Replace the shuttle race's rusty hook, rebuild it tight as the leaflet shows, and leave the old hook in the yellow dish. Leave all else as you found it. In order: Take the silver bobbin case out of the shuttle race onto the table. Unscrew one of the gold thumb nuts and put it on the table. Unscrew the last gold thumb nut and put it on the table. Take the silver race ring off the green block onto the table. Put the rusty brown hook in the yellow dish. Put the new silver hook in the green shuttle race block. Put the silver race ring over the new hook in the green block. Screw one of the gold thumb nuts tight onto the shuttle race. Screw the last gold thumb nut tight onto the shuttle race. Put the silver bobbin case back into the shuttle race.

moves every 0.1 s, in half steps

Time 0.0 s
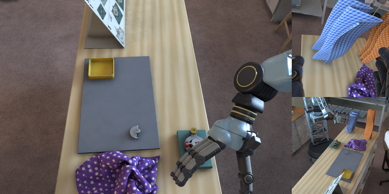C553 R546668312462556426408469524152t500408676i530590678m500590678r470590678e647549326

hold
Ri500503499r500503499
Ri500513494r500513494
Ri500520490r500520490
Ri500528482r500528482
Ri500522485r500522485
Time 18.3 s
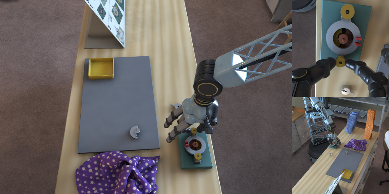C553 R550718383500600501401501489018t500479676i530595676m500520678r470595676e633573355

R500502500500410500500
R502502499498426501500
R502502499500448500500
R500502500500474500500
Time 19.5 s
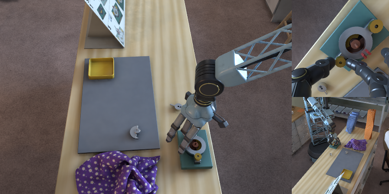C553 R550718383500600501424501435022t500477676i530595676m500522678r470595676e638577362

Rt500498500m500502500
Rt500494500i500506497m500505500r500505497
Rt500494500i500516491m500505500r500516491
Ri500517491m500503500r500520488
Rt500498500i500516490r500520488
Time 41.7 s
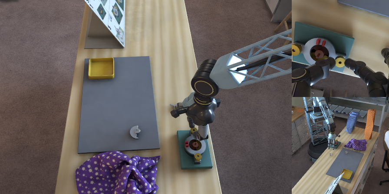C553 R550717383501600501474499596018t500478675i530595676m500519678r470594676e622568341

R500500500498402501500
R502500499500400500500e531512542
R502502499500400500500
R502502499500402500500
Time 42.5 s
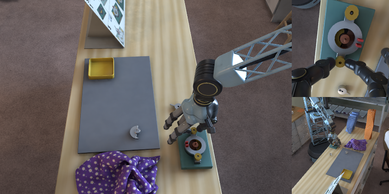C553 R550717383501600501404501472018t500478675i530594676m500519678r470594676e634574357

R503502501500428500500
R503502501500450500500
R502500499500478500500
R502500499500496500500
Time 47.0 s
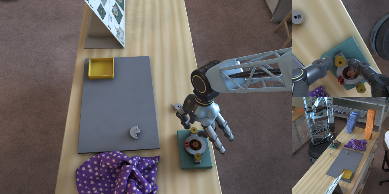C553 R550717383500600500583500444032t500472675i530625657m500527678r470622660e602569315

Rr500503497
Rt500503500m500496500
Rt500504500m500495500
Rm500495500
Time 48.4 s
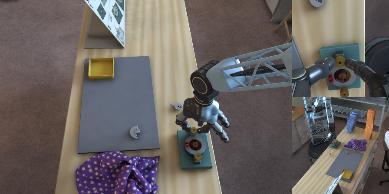C553 R550717383500600500599500487019t500477675i530615665m500519678r470611668e606568320

R500500500500402500500i500492505r500495503
R500500500500402500500i500492505r500496502
R500500500498402501500i500493504r500494504
R500500500498402501500i500492504r500494504e534498543
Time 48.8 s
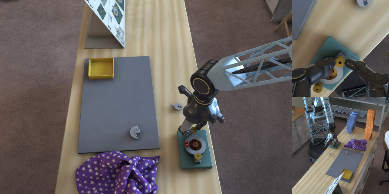C553 R550717383501600500576499565018t500477675i530604672m500519678r470605672e612567327

R500500500500402500500
R500500500500402500500i500494503r500499501
R500500500500402500500i500494503r500501499
R500500500498404501500r500503498
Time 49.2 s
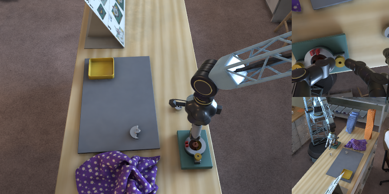C553 R550717383501600501511499599018t500477675i530597675m500519678r470603674e618567335

R500500500498404501500r500504497e531506542
R500500500500402500500
R500500500500402500500
R500500500500402500500
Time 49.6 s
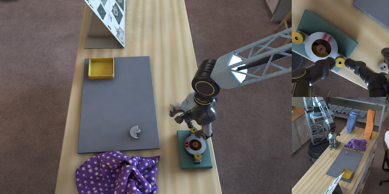C553 R550717383500600501448499585018t500477675i530595676m500519678r470602674e624569343

R502500499498402501500
R502502499497402499500e532516544
R502502499499402498500
R502500499500402500500
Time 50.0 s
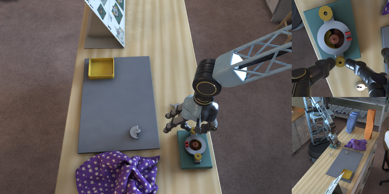C553 R550717383501600501404500527018t500478675i530595676m500519678r470602674e630571351

R502502499500404500500
R502502499500406500500e528520542
R502500499500420500500
R502502499500436500500
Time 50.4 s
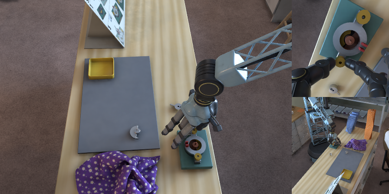C553 R550717383500600501411500454018t500478675i530595676m500519678r470602674e636575359

R502502499499462498500
R502502499499486498500
hold
hold
Rt500504499m500492497r500504498
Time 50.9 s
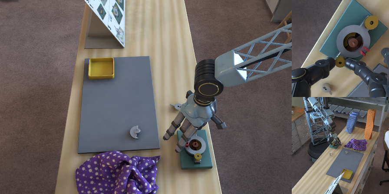C553 R550717383501600501417501444018t500478675i530595676m500519678r470602674e637576361

Rt500501500m500499500r500501500
Rt500499500m500501500
Rr500498501
Rt500498500m500501500
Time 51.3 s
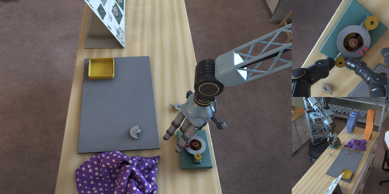C553 R550717383501600501417501444021t500477675i530595676m500521678r470601675e637576361

R500500500
Rt500495500i500505497m500505500r500507496
hold
Rt500497500i500508496r500509494
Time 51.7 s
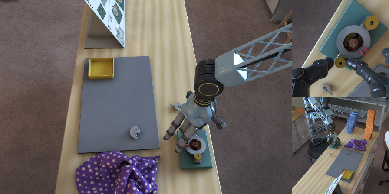C553 R550718383501600501417501444028t500473675i530598675m500525678r470603674e637576361

Ri500516491r500509494
R500500500500510500500t500499501i500519488r500514490
R500500500500532500500i500517488r500513491
R500500500500554500500i500512491r500508494
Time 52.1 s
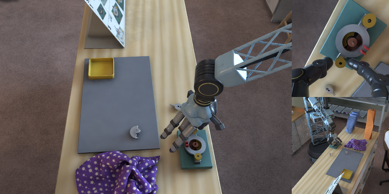C553 R550718383501600501414501450031t500472675i530614666m500526678r470612668e636575360

R500498500500576500500i500508494r500509492
R500498500500590500500i500505496r500507494
R500500500501596502500r500508493e477484467
R500500500500598500500
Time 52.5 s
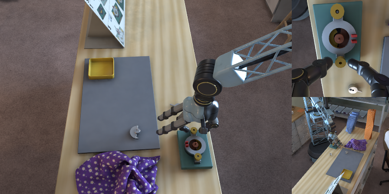C553 R550718383500600501401500516032t500471676i530624658m500526678r470623659e631572353

R500498500500598500500i500502498
R500500500500598500500
R500500500502598499500
R500498500502596499500
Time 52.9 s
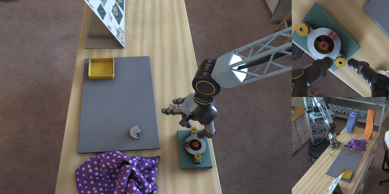C553 R550718384500600500439500580032t500471676i530623659m500526678r470625657e625569345

R499498498500596500500e477494467
R502500499500598500500
R501500502500598500500
R499500498500598500500
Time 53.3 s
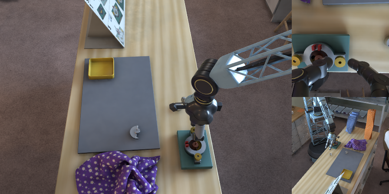C553 R550718383500600500510500600032t500471676i530623659m500526678r470625657e619568337

R500500500502598499500
R500500500502596499500e474498466
R499500498500596500500
R502500499500598500500
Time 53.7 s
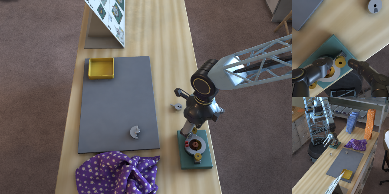C553 R550717383500600500575500566032t500471676i530623659m500526678r470625657e613567329

R500500500502598499500
R500500500502598499500
R500500500500598500500
R500500500500596500500e475506468
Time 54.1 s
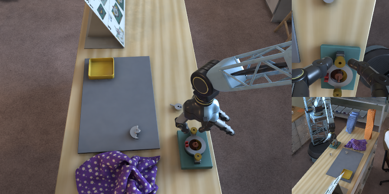C553 R550718383500600500600500497032t500471676i530623659m500526678r470625657e607568321

R499500498499588498500
R500500500499572498500
R500500500502546499500
R500500500502518499500
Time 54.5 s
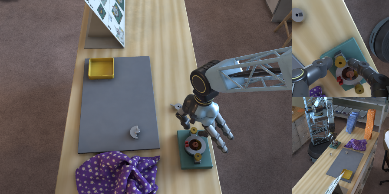C553 R550717383500600500584500446032t500471676i530623659m500526678r470625657e602570316

R500500500500504500500
hold
hold
Rt500504500i500502498m500496500
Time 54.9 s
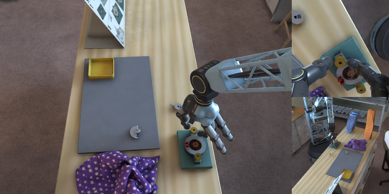C553 R550717383500600500583500444032t500471676i530623659m500526678r470625657e602570315

Rt500505500m500495500
Rt500505500m500495500
Rt500505500m500495500
Rt500505500m500495500
Rt500501499m500498499
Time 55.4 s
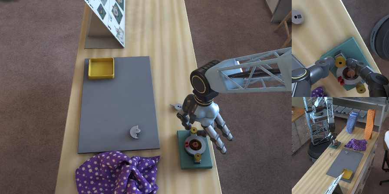C553 R550717383500600500583500444021t500476676i530622659m500521679r470625657e602570315

Rt500504498i500501499m500493497r500497502
Rt500508497i500497502m500488495r500493506
Rt500510496i500493506m500485494r500493506
Ri500492506m500486495r500492506
Ri500494505r500492506
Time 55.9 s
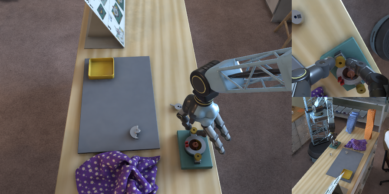C553 R550718383500600500583500444019t500477675i530614666m500520677r470618663e602570315

Rt500509497i500495504r500492506
R502498499500486500500i500494504r500492505
R502498499500464500500i500496503r500492505
R503498501500440500500i500498501r500492505
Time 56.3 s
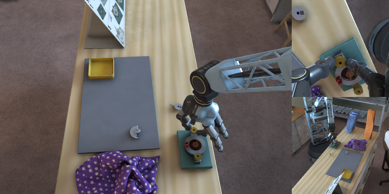C553 R550718383500600500589500455019t500477675i530606672m500520677r470608669e603569317

R501498502500418500500r500492505
R501498502500406500500r500492505
R501498502500402500500e534492540
R500498500498400501500
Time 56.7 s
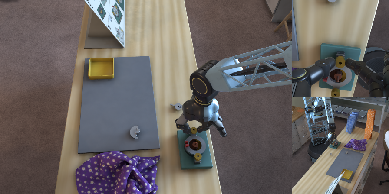C553 R550718383501600501598499521019t500477675i530603673m500520677r470599675e608568324

R501498502498400501500
R501500502500400500500
R500500500501398502500
R500500500498398501500
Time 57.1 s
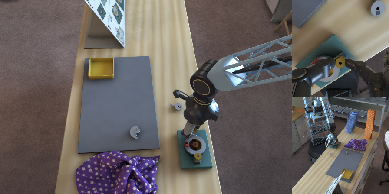C553 R550718383501600501555499583019t500477675i530603674m500520677r470598676e615567331

R500498500498400501500
R500500500500400500500e533504541
R500500500500400500500
R501500502498402501500
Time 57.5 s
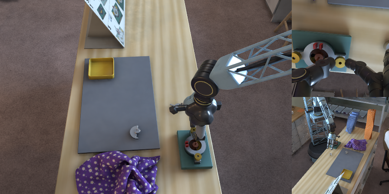C553 R550718383501600501482499598019t500477675i530603674m500520677r470598676e621568340

R500500500498404501500
R502500499500404500500
R500500500500404500500
R500500500499404498500
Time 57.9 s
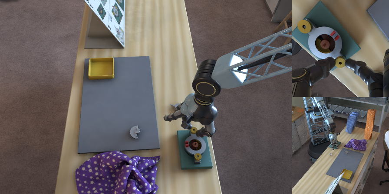C553 R550718383500600501420500560019t500477675i530603674m500520677r470598676e627570347

R500500500499404498500e529516543
R502500499498404501500
R503500501498404501500
R502500499500404500500
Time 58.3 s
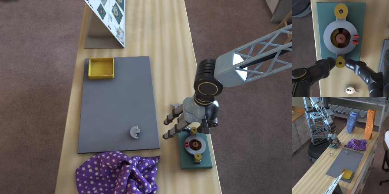C553 R550718383500600501400500500019t500478675i530603674m500520677r470598676e634573356

R500500500500404500500
R500500500500406500500
R500500500500420500500
R502500499500438500500e518520529
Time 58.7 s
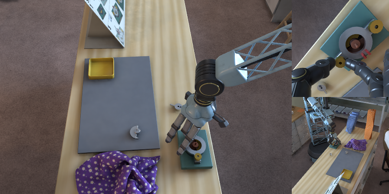C553 R550718383500600501429501430019t500478675i530603674m500520677r470598676e639577363

R501498502500464500500
R501496502
R500494500
R500490500
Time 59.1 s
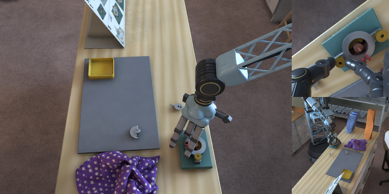C553 R550717383500600501441501419018t500478675i530603674m500520678r470598676e641578365

R500488500
R500486500
R500490500
hold
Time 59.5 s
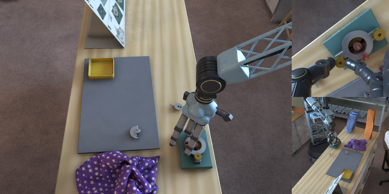C553 R550714383500600501441501420018t500478675i530603674m500520678r470598676e642577364

hold
R500474509500510500500
R500454525500526500500
R499464560500558500500
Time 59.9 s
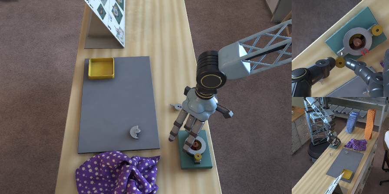C553 R550709386500600501434501425018t500478675i530603674m500520678r470598676e643575362

R496492594499590498500
R494512611499608498500e471528514
R495518613500612500500
R498522614501612502500
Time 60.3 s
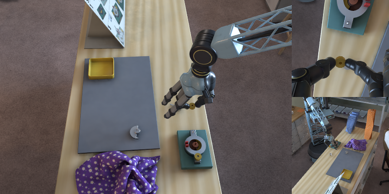C553 R550710408501600500400501492018t500478675i530603674m500520678r470598676e637580365

R496526610503608501500
R497538596502592499500
R497552573503570501500
R500562541503540501500
